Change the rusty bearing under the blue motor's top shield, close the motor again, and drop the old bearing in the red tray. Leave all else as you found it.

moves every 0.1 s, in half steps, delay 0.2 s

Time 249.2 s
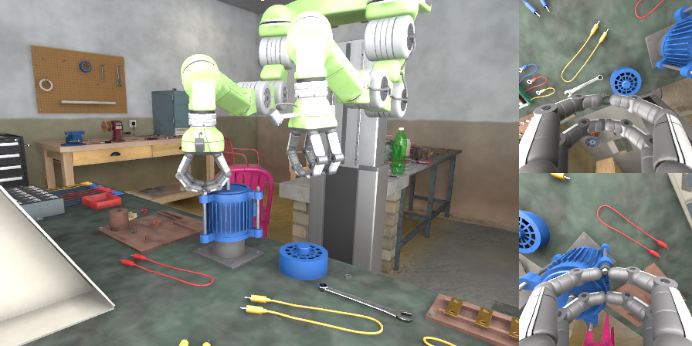C511 R468544438499600509400500491008t519488630i518511631m482507631r482493631e495490505 L526530408508600504459500591008t519513632i518489630m482494630r482506630e567485466

R515498498500600500500
R515498495499612502500i500480487
R512500492500614500500m500486491 Li500505498
R509500489500614500500 L500498503
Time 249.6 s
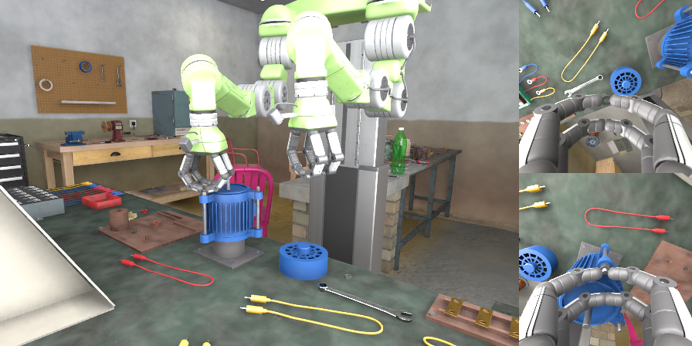C511 R471544437504600508409500543007t519489631i518511631m482505628r482495629e495492504 L526530408508600504459500591008t519513632i518489630m482494630r482506630e567485466

R505500488500614500500e497512497
R501500487500616500500e497510500
R496500489500616500500
R494500489500614500500
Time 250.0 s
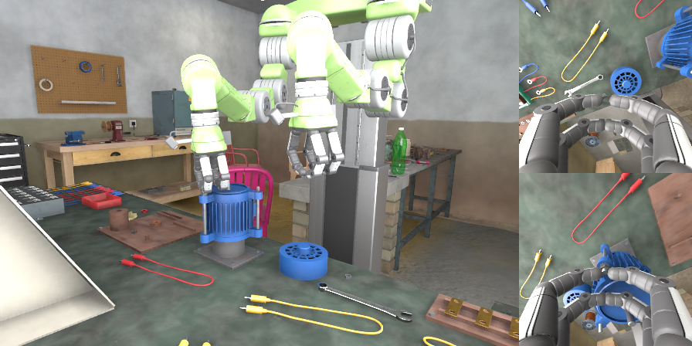C511 R474544434508600503473500596006t519489631i518511631m482505628r482495629e495496504 L526530408508600504459500591008t519512631i518488631m482494630r482506630e567485466

R489500491500614500500
R487500494499616502500
R484500497499616502500
R483500501500616500500
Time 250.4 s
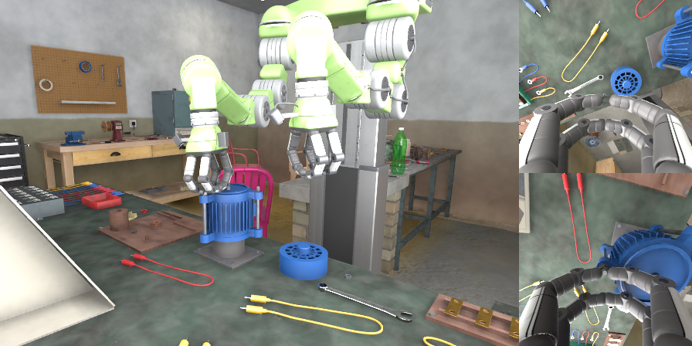C511 R473544430508600496555500584006t519489631i518511631m482505628r482495629e494499504 L526530408508600504459500591008t519512631i518488631m482494630r482506630e567485466

R482500506500614500500
R482500508500614500500
R482500511500616500500
R484500515500616500500
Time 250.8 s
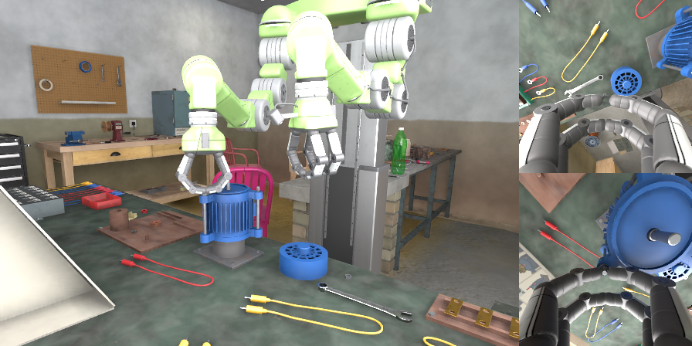C511 R469544428501600491599500513006t519489631i518511631m482505628r482495629e495502504 L526530408508600504459500591008t519512631i518488631m482494630r482506630e567485466

R486498519500614500500
R490500523500614500500
R493500523500616500500
R497500524500616500500
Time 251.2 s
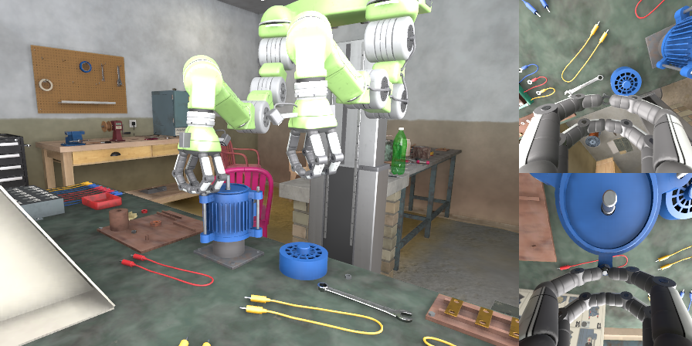C511 R465544429494600493574500433006t519489631i518511632m482505628r482495629e495503504 L526530408508600504459500591008t519512631i518488631m482494630r482506630e567485466

R500500524500614500500
R502500523500614500500
R503500521501610498500
R503500518501588498500
